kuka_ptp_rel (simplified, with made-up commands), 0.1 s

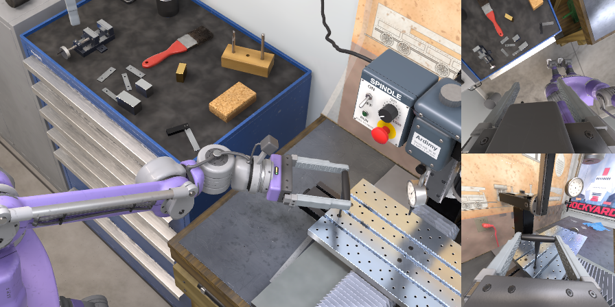R joints -11 3 110 -89 35 -87, 599 -193 209, 90 -41 -14, -41 -91 0, 71. L joints 29 -12 39 4 83 -30, 225 288 378, 0 0 -100, 0 -100 0, 80. Torso joints 278. Camera 158 -798 1182, 22 60 -77, 94 -35 -1

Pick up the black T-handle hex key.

R: PTP_REL {A1 2.06, A2 -1.08, A3 0.09, A4 0.10, A5 -5.78, A6 -0.24}
R: GRIP(60.8)
